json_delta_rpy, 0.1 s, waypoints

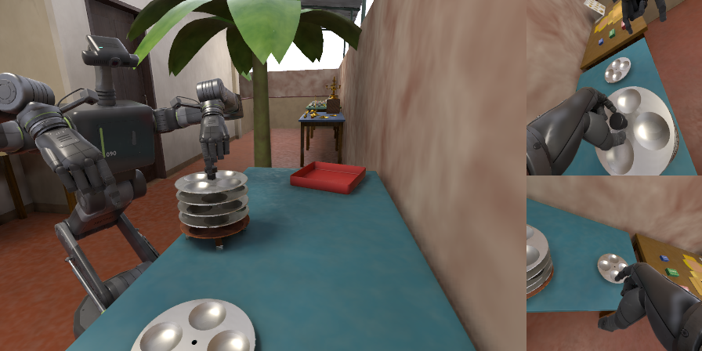R 588 -291 219, 0 21 -98, 100 0 0, 56, tips 15 -2 124, 15 95 125, 6 44 74, -10 40 66, -22 39 59. L 590 -7 207, 0 0 -100, -70 72 0, 27, tips 15 -18 124, 16 -75 126, 7 -44 74, -10 -41 65, -22 -40 58. Base. Camera 1149 -514 407, -57 76 -30, 81 59 -3

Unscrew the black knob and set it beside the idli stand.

{"right": {"position": {"x": 0.5, "y": -0.3, "z": -0.4}, "rotation": {"roll": -0.6, "pitch": 0.2, "yaw": -0.1}, "grip": 0.58, "thumb": {"thumb_x": 0.1, "thumb_y": 0.1, "thumb_z": 0.0}, "index": {"index_x": 0.1, "index_y": -0.7, "index_z": 0.3}, "middle": {"middle_x": 0.0, "middle_y": 0.0, "middle_z": 0.1}, "ring": {"ring_x": -0.1, "ring_y": 0.1, "ring_z": 0.0}, "little": {"little_x": 0.2, "little_y": 0.1, "little_z": 0.0}}, "left": {"position": {"x": -0.2, "y": 0.0, "z": -0.5}, "rotation": {"roll": -0.3, "pitch": 0.0, "yaw": -15.0}, "thumb": {"thumb_x": -0.7, "thumb_y": 0.3, "thumb_z": 0.0}, "index": {"index_x": -1.0, "index_y": 0.0, "index_z": 0.0}, "middle": {"middle_x": -0.5, "middle_y": 0.0, "middle_z": 0.6}, "ring": {"ring_x": 0.0, "ring_y": 0.0, "ring_z": 1.2}, "little": {"little_x": 0.0, "little_y": 0.0, "little_z": 0.9}}, "base": {"forward": -0.3, "left": 0.5, "turn_left": 0.0}}
